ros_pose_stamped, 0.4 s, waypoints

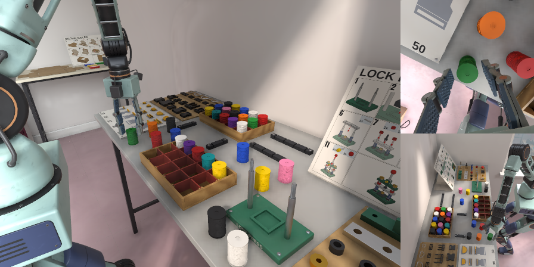R 297 372 837, 0 1 -100, 78 -63 0, 56. Base. Camera 168 -449 1184, 39 81 -43, 89 -46 -5
pose: {position: {x: 0.2967, y: 0.3718, z: 0.8367}, orientation: {x: -0.903, y: -0.430, z: -0.001, w: 0.003}}
gripper: {position: 0.0557}
base: {forward: 0.0000, left: 0.0000, turn_left: 0.000}

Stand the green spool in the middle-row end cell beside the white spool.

pose: {position: {x: 0.2973, y: 0.3717, z: 0.8365}, orientation: {x: -0.903, y: -0.429, z: -0.001, w: 0.003}}
gripper: {position: 0.0307}
base: {forward: -0.0001, left: 0.0001, turn_left: 0.000}
